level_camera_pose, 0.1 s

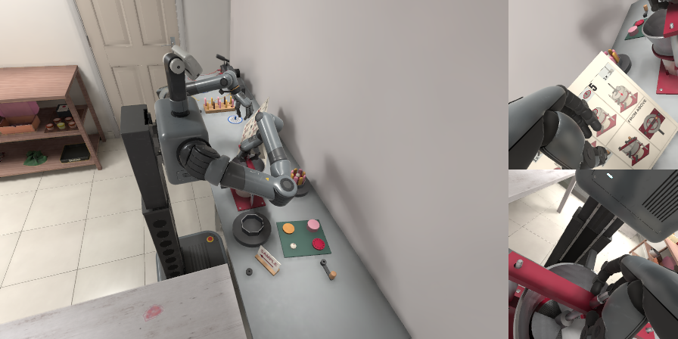R 36 804 921, 1 100 0, -99 1 -14, 10, tips 18 29 107, 26 67 109, 6 45 63, -14 43 56. L -3 777 1275, 0 100 -1, -91 0 42, 22, tips 17 -28 123, 25 -66 125, 6 -66 124, -14 -66 121. Base. Camera 1023, 6 68 73, 100 -8 0
R509701480501600500401501486010t500500500i500500500m500500500r500500500 L499694569500600499409500542022t500500500i500500500m500500500r500500500 B500500500

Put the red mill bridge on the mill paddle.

R509702480501600500401501486000t502508497i499493497m500500501r500499500 Lm500499500
